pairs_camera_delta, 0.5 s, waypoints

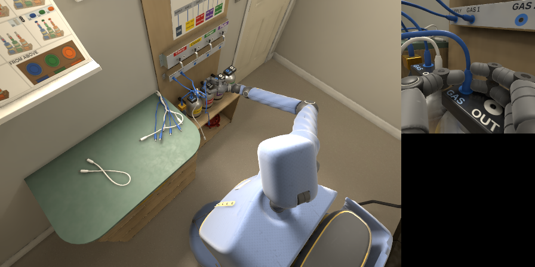R 24 -368 1518, -99 -10 2, 10 -90 43, 7, tips 0 -16 158, 15 12 160, -15 14 160. Base. Camera 1950, 5 -48 -88

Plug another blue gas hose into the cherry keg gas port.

position x=+0 y=+2 z=+3 rotation rx=-0.5 ry=+0.2 rz=-0.1 grip=-7 thumb thumb_x=+0 thumb_y=+14 thumb_z=-9 index index_x=+0 index_y=-12 index_z=-7 middle middle_x=+0 middle_y=-12 middle_z=-7 | base forward=+0 left=+0 turn_left=+0.0
